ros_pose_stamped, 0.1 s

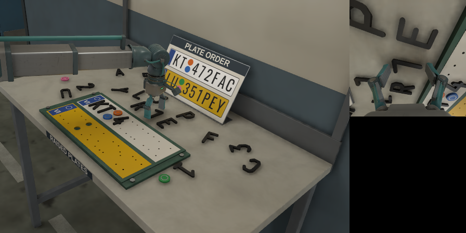R 796 -258 9, 0 0 -100, -97 -26 0, 83. Camera -6 -1157 710, 61 60 -51, 73 -68 7
pose: {position: {x: 0.7964, y: -0.2578, z: 0.0093}, orientation: {x: 0.792, y: -0.610, z: 0.000, w: 0.002}}
gripper: {position: 0.0826}

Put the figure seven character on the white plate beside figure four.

pose: {position: {x: 0.7964, y: -0.2578, z: 0.0023}, orientation: {x: 0.792, y: -0.610, z: 0.001, w: 0.002}}
